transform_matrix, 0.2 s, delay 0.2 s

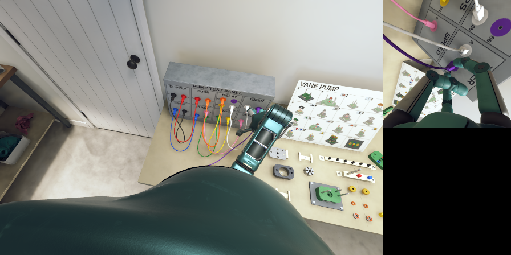R 597 -111 1048, 78 10 -61, 61 8 79, 35, tips 0 30 106, 20 12 152, -21 12 152. Base. Head 18 61. Camera 93 21 1713, 47 16 -87, 32 -95 0
matrix: -0.127 0.609 0.783 0.597 0.992 0.079 0.100 -0.111 -0.001 0.790 -0.614 1.048; gripper: 0.035; thumb: 0.000 0.030 0.106; index: 0.020 0.012 0.152; middle: -0.021 0.012 0.152
base: 0.000 0.000 0.000
head: 0.321 1.057

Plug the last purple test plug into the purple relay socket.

matrix: -0.319 0.587 0.744 0.534 0.948 0.199 0.250 -0.108 -0.002 0.785 -0.620 1.044; index: 0.021 0.012 0.152
head: 0.319 1.056
